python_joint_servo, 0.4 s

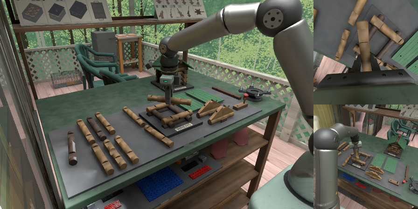R joints -28 28 -13 87 4 65 -24, 566 167 142, 1 -5 -100, 63 -78 4, 26. Torso joints 473. Camera -55 643 504, 75 -50 -44, -55 -83 0
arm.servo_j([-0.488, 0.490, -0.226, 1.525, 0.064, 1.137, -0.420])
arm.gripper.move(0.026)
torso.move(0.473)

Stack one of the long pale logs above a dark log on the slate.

arm.servo_j([-0.513, 0.583, -0.281, 1.401, 0.102, 1.183, -0.151])
arm.gripper.move(0.016)
